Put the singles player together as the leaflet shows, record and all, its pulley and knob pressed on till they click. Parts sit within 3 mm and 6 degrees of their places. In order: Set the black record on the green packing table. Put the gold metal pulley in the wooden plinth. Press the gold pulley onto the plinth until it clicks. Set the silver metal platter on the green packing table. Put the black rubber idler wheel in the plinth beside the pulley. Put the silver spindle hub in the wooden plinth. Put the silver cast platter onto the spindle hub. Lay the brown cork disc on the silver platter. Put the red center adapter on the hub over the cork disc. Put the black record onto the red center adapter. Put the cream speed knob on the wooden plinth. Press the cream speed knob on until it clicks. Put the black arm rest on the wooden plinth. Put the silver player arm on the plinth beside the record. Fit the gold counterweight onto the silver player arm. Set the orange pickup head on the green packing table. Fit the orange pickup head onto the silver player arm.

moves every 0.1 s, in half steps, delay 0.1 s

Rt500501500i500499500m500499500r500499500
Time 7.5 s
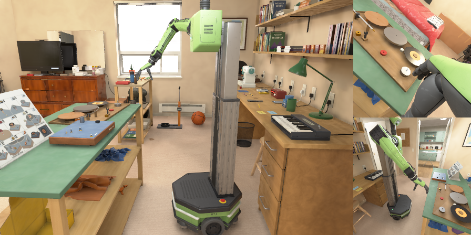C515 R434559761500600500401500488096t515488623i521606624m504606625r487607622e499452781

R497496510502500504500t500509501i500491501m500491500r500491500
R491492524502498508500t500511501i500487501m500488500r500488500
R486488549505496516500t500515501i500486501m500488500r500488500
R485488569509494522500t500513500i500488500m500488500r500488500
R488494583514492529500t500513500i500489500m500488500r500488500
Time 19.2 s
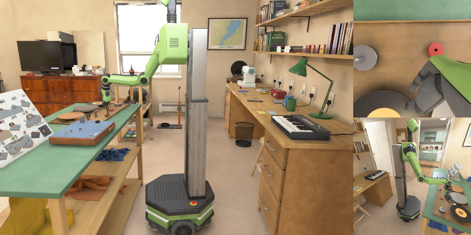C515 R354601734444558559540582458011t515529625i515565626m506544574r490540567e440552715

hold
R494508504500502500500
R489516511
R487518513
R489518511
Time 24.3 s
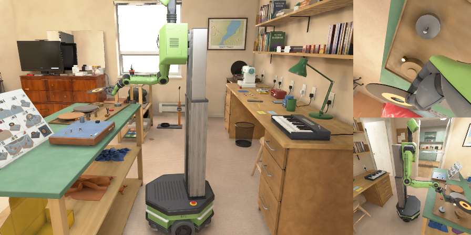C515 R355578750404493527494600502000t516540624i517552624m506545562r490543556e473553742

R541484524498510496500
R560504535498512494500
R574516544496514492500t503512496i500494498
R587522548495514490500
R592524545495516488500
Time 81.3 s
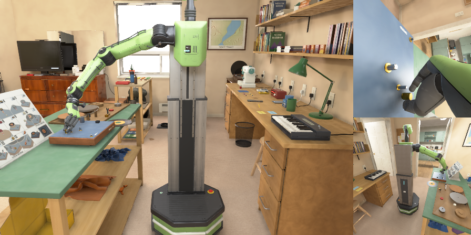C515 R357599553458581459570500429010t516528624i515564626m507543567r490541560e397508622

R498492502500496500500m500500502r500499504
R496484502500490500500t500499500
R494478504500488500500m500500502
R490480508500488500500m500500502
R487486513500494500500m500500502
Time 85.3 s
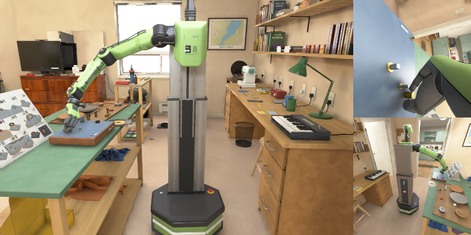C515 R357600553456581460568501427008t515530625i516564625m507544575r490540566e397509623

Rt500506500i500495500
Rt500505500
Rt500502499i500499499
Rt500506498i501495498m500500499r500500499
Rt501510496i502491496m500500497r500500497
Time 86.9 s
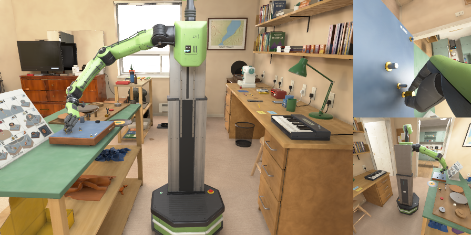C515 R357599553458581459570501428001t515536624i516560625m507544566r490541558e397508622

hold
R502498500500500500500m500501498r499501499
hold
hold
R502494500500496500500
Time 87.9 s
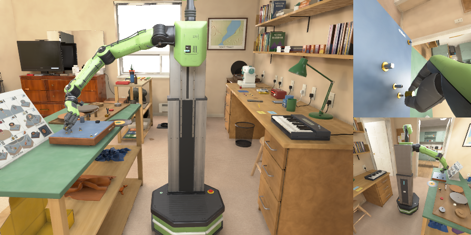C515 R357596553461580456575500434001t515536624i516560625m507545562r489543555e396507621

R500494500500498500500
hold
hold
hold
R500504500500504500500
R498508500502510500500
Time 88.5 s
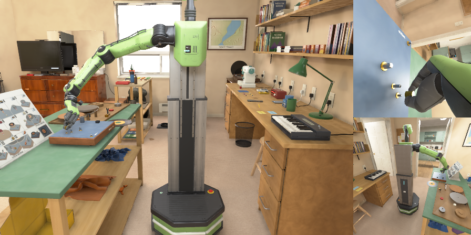C515 R357596553461580455576500435001t515536624i516560625m507545562r489543555e396506621

R498510500502512498500
R498510500502512498500
R500510500502510500500
R502510500502508500500
R502508500500508500500
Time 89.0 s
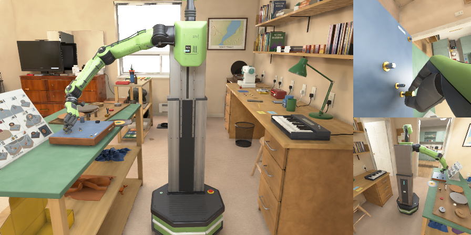C515 R356598553458582460569501428001t515536624i516560625m507545562r489543555e397507622

R502508500500506500500
R500504500500504500500
hold
hold
hold
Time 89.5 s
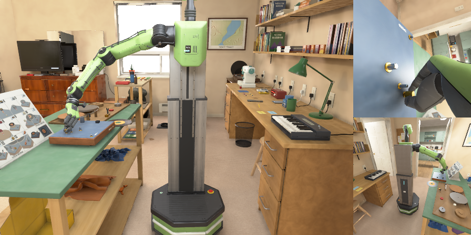C515 R356600553457582462567500425001t515536624i516560625m507545562r489543555e397508622

R500500500
R500502500500502500500t501508498i501492498
Rt500503499i500497499
Rt500499500i500501500
Rt500498500i500502500
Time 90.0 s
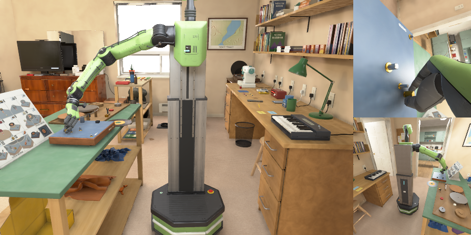C515 R356600553457582462566500425002t515536624i516560625m507545562r489543555e397509622

Rt500497500i500503500
Rt500496500i500504500
Rt500496500i500503500m500500501r500500501
Rt500496500m500500502r500498505
Rt500497500m500499506r501497506
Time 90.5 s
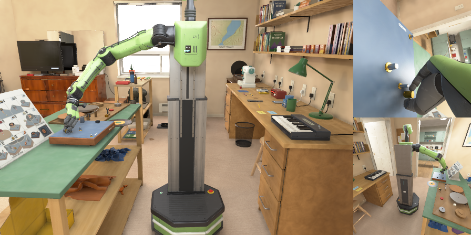C515 R356600553457582462566500425009t515531624i516565625m507545563r489543556e397509622

Rr501498507
Ri499500500r500499506
R500492500500494500500m500498505r500500504
R500484502500488500500
R500478502500486500500r500500501
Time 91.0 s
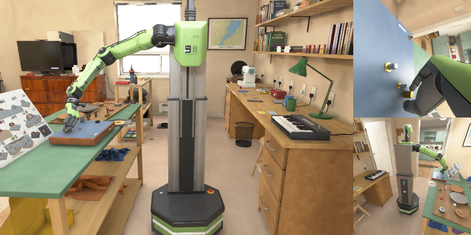C515 R356599553458582461568500427011t515528624i515565625m507543570r490540565e397508622

R500478502502486498500m499500502
R500484504504494496500
R496490506506502494500m500501501
R494494506509512490500m500501501
R492496508511518487500m500501501
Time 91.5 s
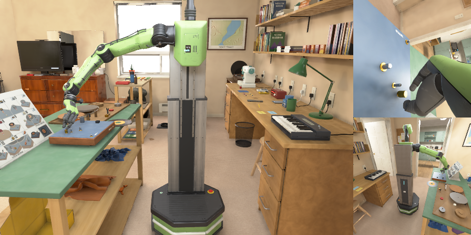C515 R356595554463584461572500430011t515528624i515566625m506542573r490540566e396504620

R492496508513522485500
R492496508511522485500m500501501
R494498506511520487500
R494500504508518492500
R498506502506516496500
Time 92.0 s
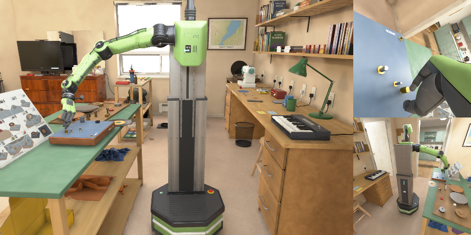C515 R354595557467592477557500418011t515528624i515565625m507543574r490540566e394500618

R502512502502514498500
R504514502500512500500
R502516502500512500500i500501500
R502520506502512500500
R502526506502512500500i500502501
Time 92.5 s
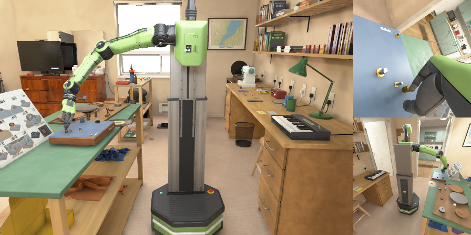C515 R355596557466592482547500412010t515528624i515564624m507544574r490540566e394501619

R504530508502512500500
R505534512502512498500i499505502
R503538514504510498500i499507503
R490510497500500498500t500499500i499510503
Ri499512504
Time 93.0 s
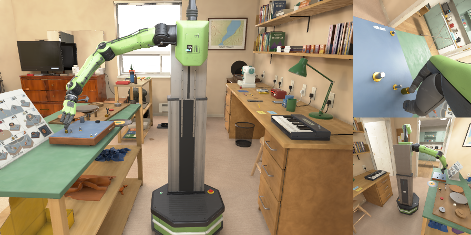C515 R355597555464592482540498408008t515528624i516559623m507544574r490540566e395502620

Rt500499500i498514504
R496510504i498516504
Ri497518504
Ri498517504
R496508502504496502500i498517503
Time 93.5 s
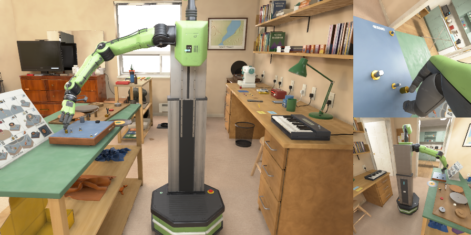C515 R354596555466592481542497409010t515527624i516561624m507544574r490540566e395502619

R496506506504492502500i498519503
R496500508506484502500
R501496510506478504500i498518502
R504496506502476506500i499508501
R506494504496478508500i500491499
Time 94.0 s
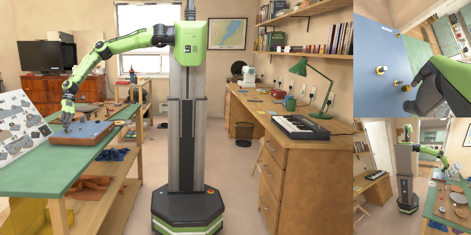C515 R354596557467592480553501415019t515527624i514579627m506544574r490540566e394500618

R510496499491478512500i501488499
R510500495489478515500t500501500i501490498
R510504492489478513500i501495499
R508504492489480513500i500497499
R506502494491484510500
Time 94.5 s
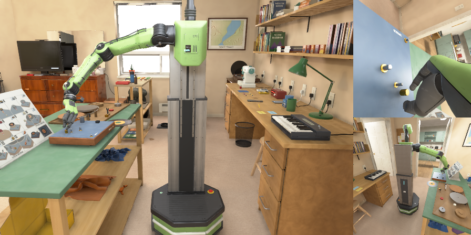C515 R356596555463586466569501427013t515528624i515567626m507544574r490540566e395502620

R506500494492490508500i500499500
R506508496494498506500
R504516498496506504500
R502518498498512502500
R502518498500514502500
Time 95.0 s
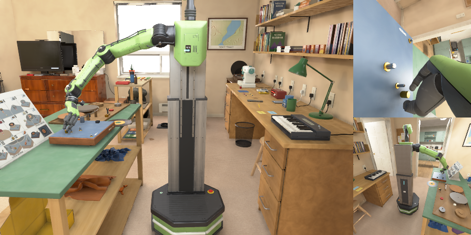C515 R357598554459582460571501429012t515528624i515566626m507544574r490540566e396506622

R502516498500512502500
R502510500500508502500
R500504500500504500500
hold
hold
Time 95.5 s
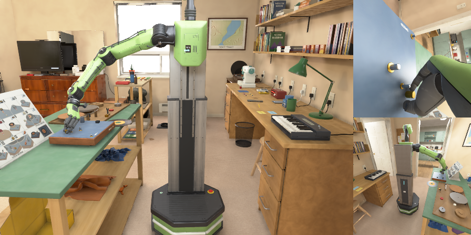C515 R357601554455582463565502424012t515528624i515566626m507544574r490540566e397508623

R502500500t500503500i500496500
Rt500504500i500495500
Rt500504500i500494500
Rt500504500i501494500
Rt500504500i501494500
Rt500504500i500498499
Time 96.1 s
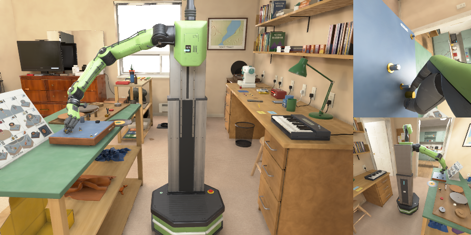C515 R357601553455582463565502424005t515532624i515562626m507544574r490540566e397509623

Rt500504500i500499499
Rt500502499i501493498
Rt501505498i502488497m500500498r500500499
Rt501509497i503484496m500500497r500500497
Rt501510497i503484495m500500497
R498498502i502486495m500500497r500500497
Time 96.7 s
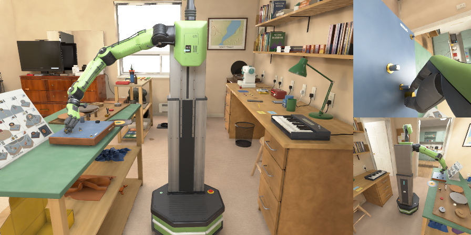C515 R357601553455582463565502424001t515535624i516559626m507544572r490540564e397509623

R498498504500496500500m500500497r500500497
R498496504500496502500m500500497
R498494502500496502500m500500497r500500497
hold
Rm500500497r500501497
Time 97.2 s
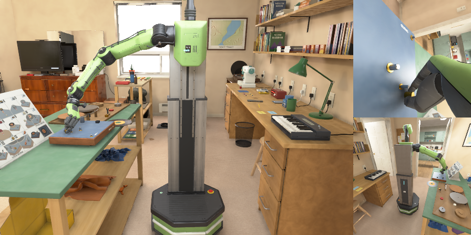C515 R357600553456581462567502426001t516535624i516559626m507544568r490540560e397508623

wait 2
Rt500505498i501492498
Rt500501500i500499500m500500501r500499501
Rt500499500i500501500
Rt500497500i500502499
Rt500496500i500503499
Rt500494500i500506499m500500502r500500502
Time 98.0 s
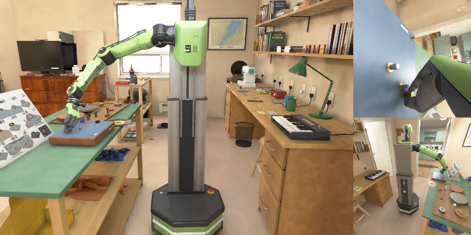C515 R357600554456581462567502426004t516534624i515562626m507544567r490540558e397508623

Ri499505499m500499503r500500504
Rt499497500i499502500m500499504r500500505
Rm500499504r500500505
Ri500499500
R502496502500496500500m499500502r500500502
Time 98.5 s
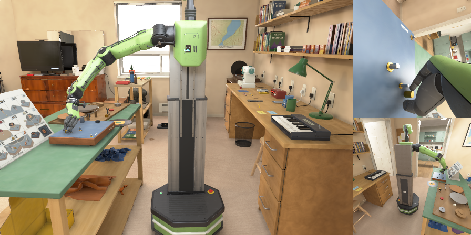C515 R356600554456581462567502426012t515529624i515567626m507543571r490540563e397508623

R506488506502490498500m499500502
R506480506504486496500r500500501
R506474502500482496500m500501502
R504468502496476496500i500499500
R504460506496472496500
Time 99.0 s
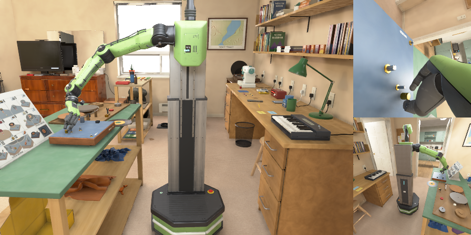C515 R358596554462583459574501433011t515528624i515567625m506543573r490540566e396505621

R502454508496468496500
R500446504498468498500
R498446502500472498500
R498452500500476498500
R500462500500482498500
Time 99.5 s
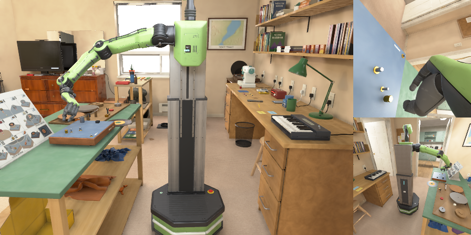C515 R358584555476582448589498455012t515528624i515566625m506543574r490540566e394499616

R500472500500486500500
R502482500500492500500
R502492500500496500500
hold
hold
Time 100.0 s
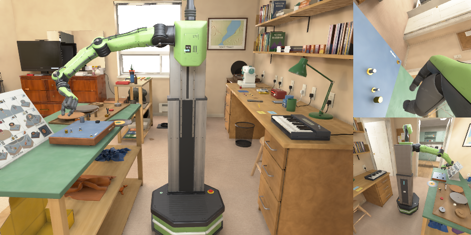C515 R358578555483582446594497465012t515528624i515566625m506543574r490540566e393495613

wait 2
Rt500499500i500501500
Rt500491502i500511502m499501507
Rt500478502i501523502m499508529
Rt500468500i504529500m498536547
Rt500469497i506528497m500558541
Rt500479496i505517497m501553521
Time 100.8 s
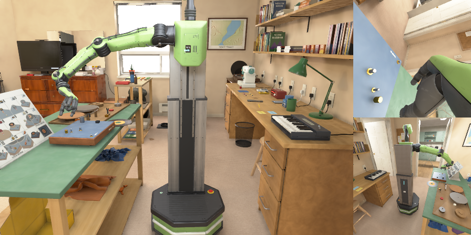C515 R358578555483582446594497465046t515509626i517587627m505551604r490540566e393495613

Rt500489498i505510498m501531504
Rm501512499
Rm501504500
R500502496500502502500t500512502i501491501m500493500
R497510484497504510500t500517501i500488501m500487500
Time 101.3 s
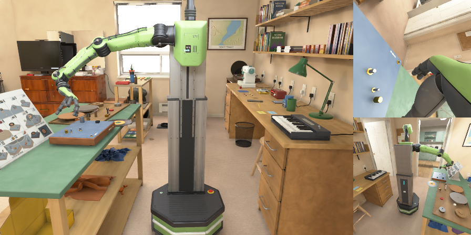C515 R358578555483582446594497465096t515487623i524606624m506606625r490540566e393495613

R492520468491506518500t500515501i500486501m500488500
R490530454487508529500t500511500i500488500m500488500
R485534443486512537500t500513500i500488500m500488500
R485532433484516545500t500513500i500489500m500488500
R484526431487518551500t500511500i500488500m500488500
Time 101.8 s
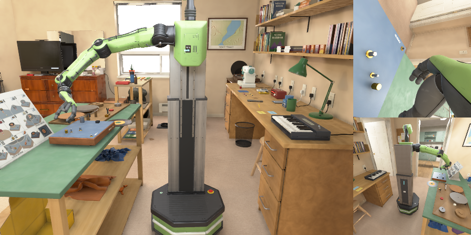C515 R356583545465573442591511459064t515508625i524586625m506588625r490540566e394498615

R489516434491518551500t500510500i500488500m500488500
R493506440495520550500t500499500i500499500m500499500
R499498448498520548500t500505499i500498499m500498499r500501499
R504490456500520548500t500502500i500497500m500496500r500501500
R506484466504522546500m500495500
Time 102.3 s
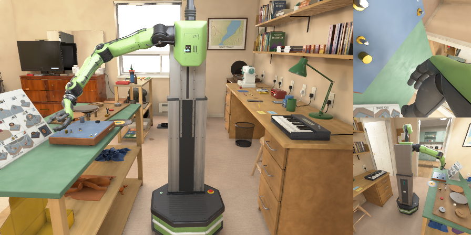C515 R352586530429545446570544444042t515519624i524576625m506577625r490540566e395504616

R507482476508524544500t500502500m500496500r500500501
R509486484514526541500t500503500m500499500
R513498489518526535500t500501500
R523512489523524527500t500502500i500498500m500499500
R535524484529522519500t500499500i500499500
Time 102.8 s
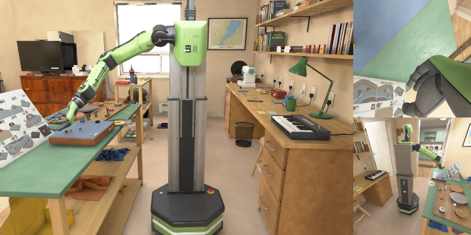C515 R353582525407518467536570438032t515524624i524571626m506571625r490541566e401519616

R555532475535516510500
R572532466538510502500t500499500i500501500
R588526457540502496500
R596520453538496490500
R600512451535492486500
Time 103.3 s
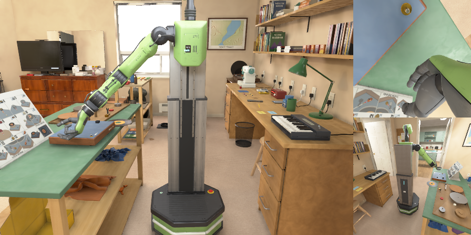C515 R368589518403518483524588460032t515523624i524570626m506570625r490541566e418541603

R600506451531488484500
R598498449529484484500
R596492449527482485500
R598486449525480483500
R598482451523478483500
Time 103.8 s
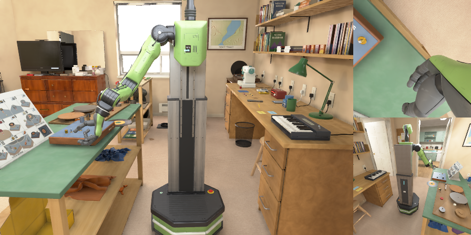C515 R394591505409536479538592489032t515523624i524570626m506570625r490541566e435550585

R596478453521476485500
R590474457519476485500
R580472462517476487500
R570472468513478487500
R557476475509482490500
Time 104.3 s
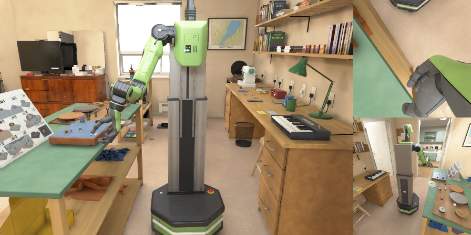C515 R418585493421552469550585516032t515523624i524570626m506570625r490541566e449550571

R545480480508486492500
R531486486506490494500
R520492491504494496500
R510496495
hold
